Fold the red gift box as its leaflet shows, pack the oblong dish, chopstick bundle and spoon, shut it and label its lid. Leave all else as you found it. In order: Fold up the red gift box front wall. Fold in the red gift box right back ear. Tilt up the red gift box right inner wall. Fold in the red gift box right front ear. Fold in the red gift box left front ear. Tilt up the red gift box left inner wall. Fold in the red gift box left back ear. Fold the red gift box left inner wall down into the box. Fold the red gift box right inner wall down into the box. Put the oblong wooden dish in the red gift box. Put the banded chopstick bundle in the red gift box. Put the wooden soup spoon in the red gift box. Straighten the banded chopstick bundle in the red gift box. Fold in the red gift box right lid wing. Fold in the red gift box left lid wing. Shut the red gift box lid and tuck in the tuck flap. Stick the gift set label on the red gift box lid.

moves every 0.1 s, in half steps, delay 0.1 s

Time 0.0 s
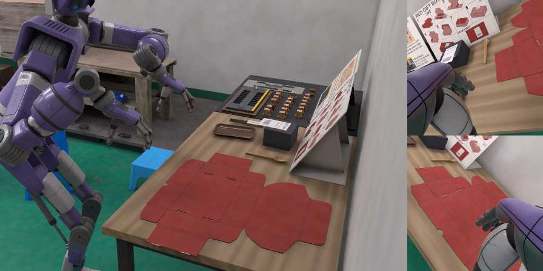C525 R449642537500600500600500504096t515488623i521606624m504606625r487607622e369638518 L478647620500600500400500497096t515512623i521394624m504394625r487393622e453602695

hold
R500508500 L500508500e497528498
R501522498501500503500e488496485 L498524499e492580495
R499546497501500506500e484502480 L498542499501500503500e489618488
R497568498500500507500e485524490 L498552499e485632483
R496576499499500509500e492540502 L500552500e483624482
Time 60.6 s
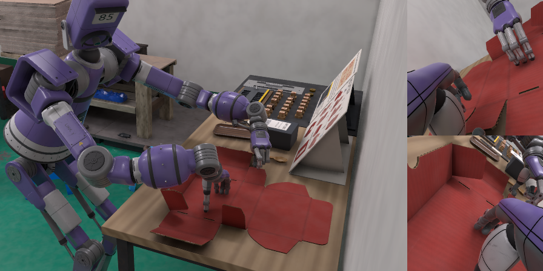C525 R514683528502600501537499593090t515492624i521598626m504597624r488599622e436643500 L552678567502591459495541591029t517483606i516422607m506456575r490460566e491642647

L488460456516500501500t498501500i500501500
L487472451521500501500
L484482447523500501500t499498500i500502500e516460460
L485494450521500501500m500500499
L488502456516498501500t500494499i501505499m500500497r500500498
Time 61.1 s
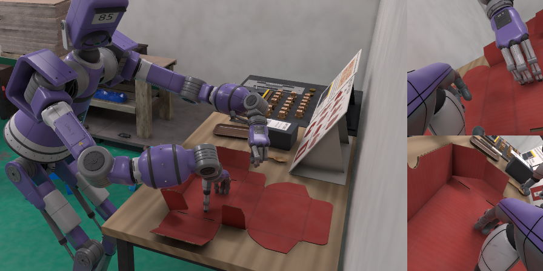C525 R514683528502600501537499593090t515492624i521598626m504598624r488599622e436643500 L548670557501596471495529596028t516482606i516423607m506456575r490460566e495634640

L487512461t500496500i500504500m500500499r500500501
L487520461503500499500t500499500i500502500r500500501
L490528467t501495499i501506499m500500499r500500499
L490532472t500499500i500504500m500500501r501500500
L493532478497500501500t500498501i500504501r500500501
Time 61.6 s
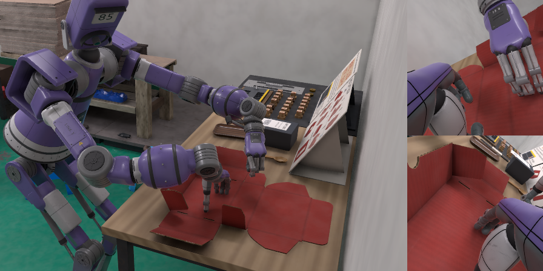C525 R514683528502600501537499593090t515492624i521598626m504598624r488599622e436643500 L544673545501598481495519598019t517477606i517429607m506456573r490460566e494633631

L493532481t500498501i500503501r500500501
L493538478497500501500t501497500
L494544477i500501500
L496532483t501497499i501504499m500500499r500500499
L502508494503500499500t500500501i500501500m500500501r500499500
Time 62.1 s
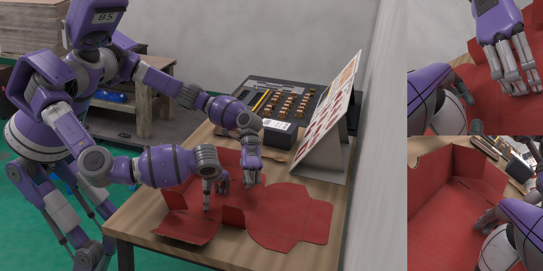C525 R514683528502600501537499593090t515492624i521598626m504597624r488599622e436643500 L541682540501598479495521598012t517473606i517434608m506456574r490460566e492637626

L507480512512500500500t500499499i500502499m501500500r500499500
L513462528521500501500t500500501i500499500m500500501r500500501
L518458543519500500500
L519468548513500502500t500499501i500501501
L524484547511500502500t500498499i500502500m500500499r500500499e511474519
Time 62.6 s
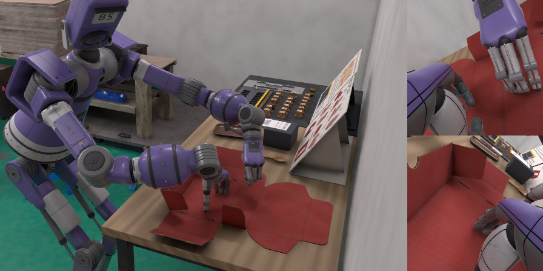C525 R514683528502600501537499593090t515492624i521598626m504597624r488599622e436643500 L543677545501599490495510599010t518471607i518435607m506457574r490460566e494632627

L529494543511500502500m500500499
L532500535509500501500t500498499i500502499
L530500527509500501500t500495498i500504498m500500498r500500498
L519502515t500501500i500501500m500500501r500500501
L508502503t500498500i500503500m500500499r500500499
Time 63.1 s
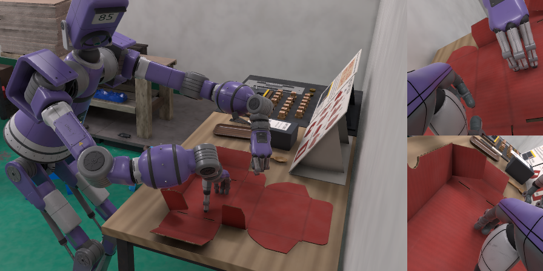C525 R514683528502600501537499593090t515492624i521598626m504597624r488599622e436643500 L550674556500600499494501600005t518468605i518438607m506457573r490460565e496627628

Lt500502501i500499501m500500502r500500501
Lt500499501i500501501
Lt500497501i500504501
Lt500496500
Lt500496500i501505500
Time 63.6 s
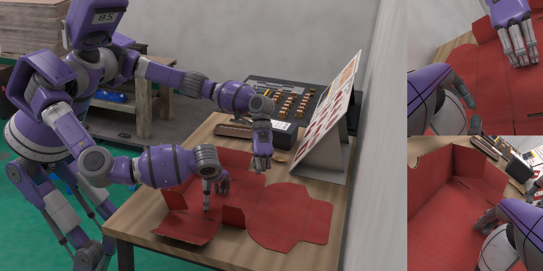C525 R514683528502600501537499593090t515492624i521598626m504597624r488599622e436643500 L550674556500600499495501600002t518466607i518441608m506457574r490460566e496626627

Li501505500
Lt500498500i501505500
Lt500498500i500504500
Lt500498500
Lt500496500
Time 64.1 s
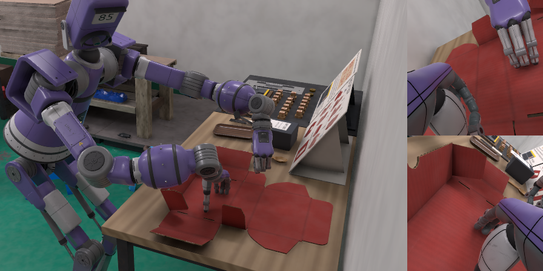C525 R514683528502600501537499593090t515492624i521598626m504597624r488599622e436643500 L550674556500600499494501600000t518462607i519448608m506457575r490460566e496626627

Lt500495499i500501499
Lt500498498i501503498m500500499
Lt500499498i501504498m500500497r500500498
Lr500500497
Lm500500497r500500497
Lm500500497r500500497
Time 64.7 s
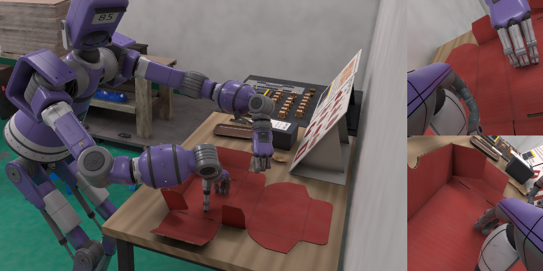C525 R514683528502600501537499593090t515492624i521598626m504597624r488599622e436643500 L550674556500600499494501600000t517461606i520449608m506457572r490460563e496626627

L502504504r500499498
L501516527488500500500t500504502i499495500m499500500r500499500
L502528549479500499500t499512502i498482501m500500502r500500503
L504528548484500499500t498521501i497476500m500501503r500501505
L508518529t498517500m500500503
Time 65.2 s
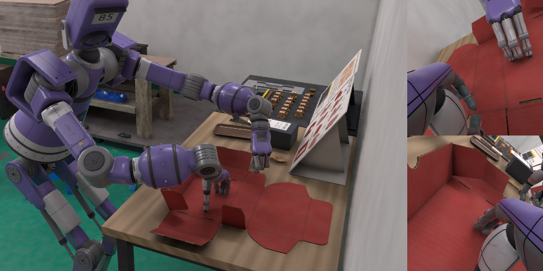C525 R514683528502600501537499593090t515492624i521598626m504597624r488599622e436643500 L551678563501600491494509599007t517469608i518437609m506457571r490459563e496631636

L508512517497502501500t499511500i498489499m500499503
L506510516t499504499m500499502
L509508515t501502499
L508506513
L505506510500500500500
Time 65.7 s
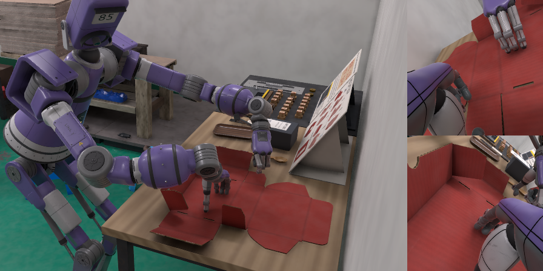C525 R514683528502600501537499593090t515492624i521598626m504597624r488599622e436643500 L552680567501599488495512599029t515483607i516422608m506456574r490460566e495633640

L505506510
L506506509
L506506509
L505506508
L504506505
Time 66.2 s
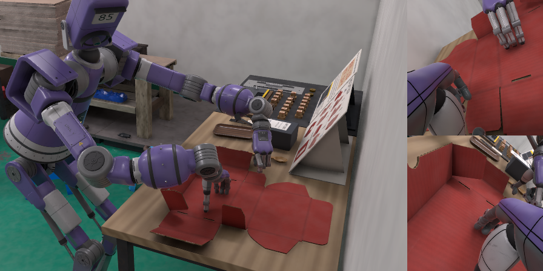C525 R514683528502600501537499593090t515492624i521598626m504597624r488599622e436643500 L553681570501599488495512599030t516484607i516422608m506456574r490460566e495634641

L503508502
L503510502
L502512501
L503516499
L502526497
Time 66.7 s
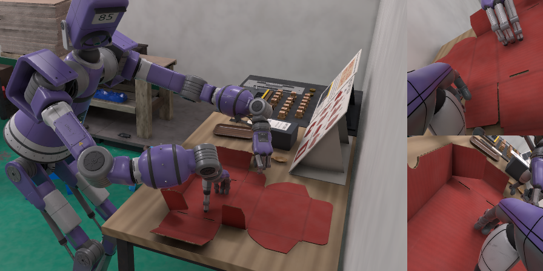C525 R514683528502600501537499593090t515492624i521598626m504597624r488599622e436643500 L553683571501599488495512599030t516484607i516422608m506456574r490460566e495635641

L500534493
L498524489
L496510483
L496512481
L495510482497500501500
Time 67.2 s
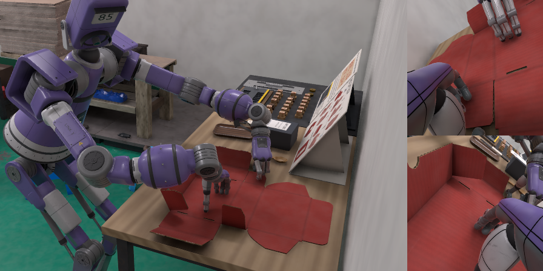C525 R514683528502600501537499593090t514492624i521598626m504597624r488599622e436643500 L553687569501599489495511599030t516484607i516422608m506456574r490460566e494636639

L498508489487500501500
L497506493476500501500
L498506496469500499500
L498506496469500499500
L499506497469500499500
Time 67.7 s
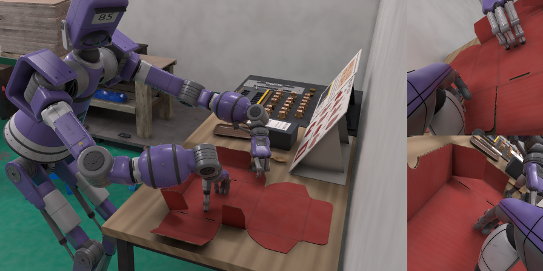C525 R514683528502600501537499593090t514492624i521598626m504597624r488599622e436643500 L552686568502597476495525597031t515485607i516422608m506456574r490460566e492640642

L499506497471500500500t502499500
L499508497481500500500e491514506
Le496506502
Lt502498499
hold
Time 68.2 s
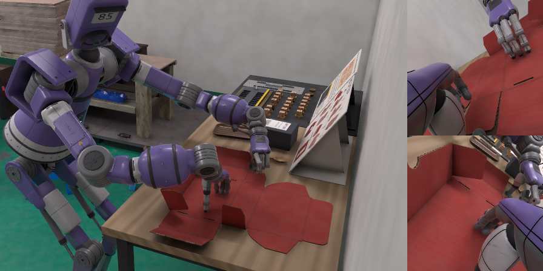C525 R514683528502600501537499593090t514492624i521598626m504597624r488599622e436643500 L553684568503591459495541591031t516485607i516422608m506456574r490460566e490643645

L497514493
L498508492494500501500
L497500491492500502500
L497492491
L497484491
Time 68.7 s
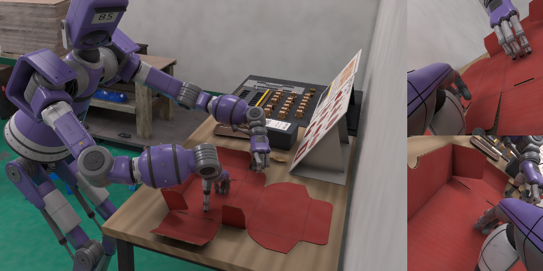C525 R514683528502600501537499593090t514492624i521598626m504597624r488599622e436643500 L552683568503590457495543590030t516484607i516422608m506456574r490460566e490644646

L497474486500502500500
L496468481504500501500
L492462471506500502500
L489460462511500502500
L485464450516500501500
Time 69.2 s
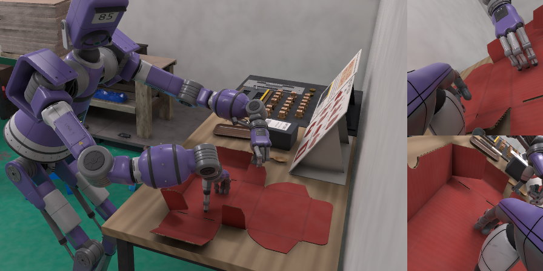C525 R514683528502600501537499593090t515492624i521598626m504597624r488599622e436643500 L551675565502592460495540592030t516484607i516422608m506456574r490460566e491641647

L482472443521500501500t501499500i500502500
L483482446522500503500t500498500r500500499
L486490452521500501500t500495499i501505499m500500497r500500498
L487500458516500501500r500500497
L488506459510500499500t500493499i501506499m500500497r500500497
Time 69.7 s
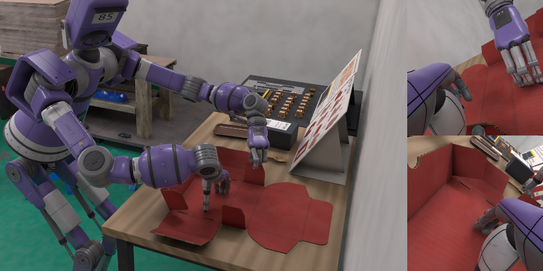C525 R514683528502600501537499593090t515492624i521598626m504597624r488599622e436643500 L547670553501597478495522597025t516481606i516426607m506456573r490460565e495633638

L488516464504500501500t500494499i500505499m500500497r500500497e500494474
L489524466t500494499i500505499m500500497
L490528472m500500497r500499498
L492530476t501498500i500501500m500500499r500499499
L493528481498500499500m500500501
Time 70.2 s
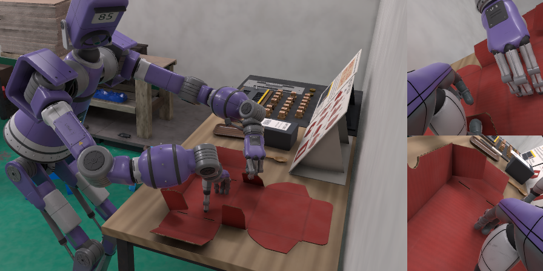C525 R514683528502600501537499593090t515492624i521598626m504597624r488599622e436643500 L543674544501598481495519598013t516473605i517432606m506456568r490459561e494633631

L494528484497500501500t501499501i500501501r500500501
L494536480497500501500t500498500i500502500
L495542475t500497500i500504500
L496532481t501496499i501504499
L501510496t501495499i501504499
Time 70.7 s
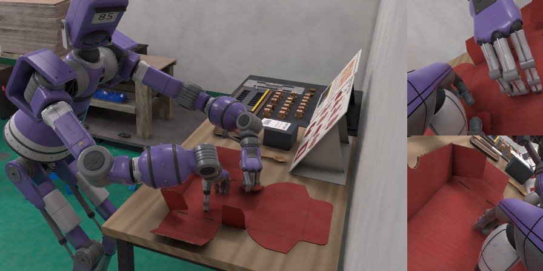C525 R514683528502600501537499593090t515492624i521598626m504597624r488599622e436643500 L541682540501598479495521598010t517471605i518435606m506456569r490459561e492637626

L508482513512500500500t501495499i501504499m500500499r500500499
L513462528522500500500t499504502i499498502m500500505r500501505
L517458540521500501500t499507503r500501505
L519470551513500502500t499504502i499498502m500500502
L524484547511500502500m500500501
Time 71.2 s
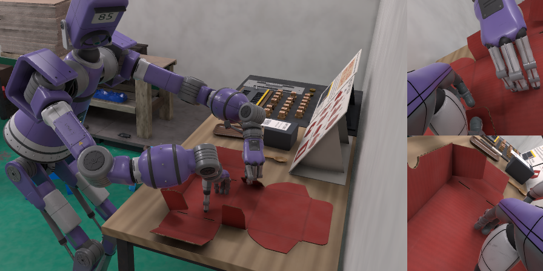C525 R514683528502600501537499593090t515492624i521598626m504597624r488599622e436643500 L543677544501600490495510599009t517470606i518436607m506457573r490460565e494631627

L529492543511500502500t500498500i500502500m500500501
L531498532511500502500t501498499i501502499
L532504528509500501500t501495498i501505498m500500499r500500498
L521508519507500500500t501493497i501507497m500500497r500500497
L511510509m500500497r500500497
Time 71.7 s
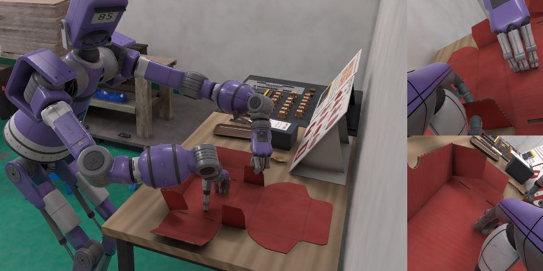C525 R514683528502600501537499593090t514492624i521598626m504598624r488599622e436643500 L550673555500600498495502600005t518467605i518438607m506457571r490460565e496626627

Lt499503502i499498501m500500503r500500502
Lt499503503i499498502m500499506
Lt500499502
Lt500496500
Lt500495500
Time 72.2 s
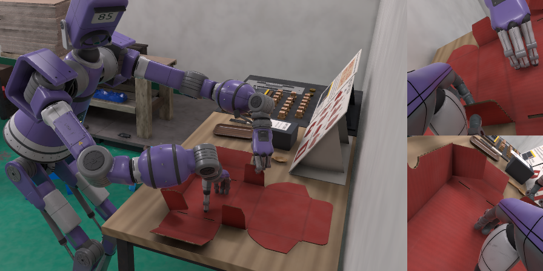C525 R514683528502600501537499593090t514492624i521598626m504597624r488599622e436643500 L550673556500600499495501600003t518465607i518438608m507457572r490460566e496626627

Lt500497500
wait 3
Lt500499500
Lt500497500
hold
Lt500497500
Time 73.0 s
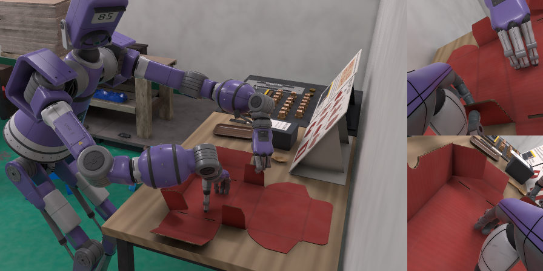C525 R514683528502600501537499593090t514492624i521598626m504597624r488599622e436643500 L550673556500600499495501600000t518459607i518438608m507457572r490460566e496626627

Lt500500499i501503499m500500502
Lt501495496i502509496m499500500r500500498
Lt502489492i503514492m500500497r500500497
Lt502486490i503517490m500500497r500500497
Lm500500497r500500497
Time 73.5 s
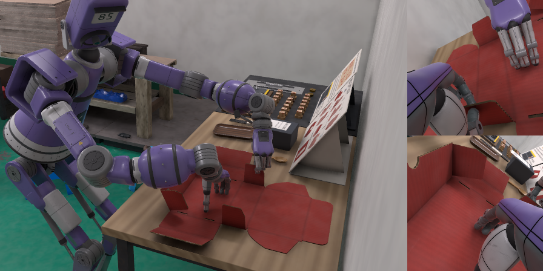C525 R514683528502600501537499593090t514492624i521598626m504597624r488599622e436643500 L551673556500600499495501600000t518457605i520441608m506456570r490460564e496626627

Lm500500497r500500497
Lm500500497r500500497
L503510499m500500497r500500497
Lr500499497
Lm500499498
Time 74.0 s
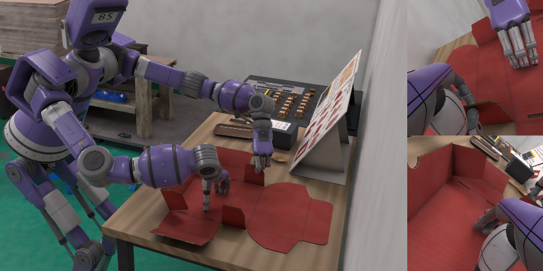C525 R514683528502600501537499593090t514492624i521598626m504597624r488599622e436643500 L550673556500600500495500600000t517457605i519441608m506457565r490460559e496626626

hold
L500508500m500499499r500499498
L489500502
L474490507e506504549
L461488508
L456492509500498500500
